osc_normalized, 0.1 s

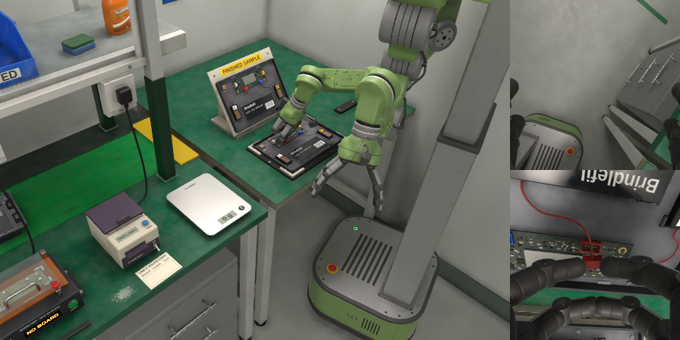R 421 118 804, 32 0 -95, 7 100 2, 10, tips 18 -14 131, 18 12 131, -18 6 130, -18 -5 130. L 58 508 1012, -3 38 -93, 93 34 11, 126, tips 18 74 147, 18 -74 147, -18 -74 147, -18 74 147. Base. Camera -131 1280 1746, 37 -66 -65, -86 -51 3

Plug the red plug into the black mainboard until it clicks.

[0.002, -0.011, -0.006, 0.000, 0.051, -0.077, 1.00, 0.000, 0.000, 0.000, 0.000, 0.000, 0.000, 0.000, 0.000, 0.000, 0.000, 0.000, 0.000, 0.000, 0.000, 0.000, 0.000, 0.000, 0.000, -1.00, 0.000, 0.000, 0.000, 0.000, 0.000, 0.000, 0.000, 0.000, 0.000, 0.000, 0.000, 0.000, 0.000, 0.000, 0.000]
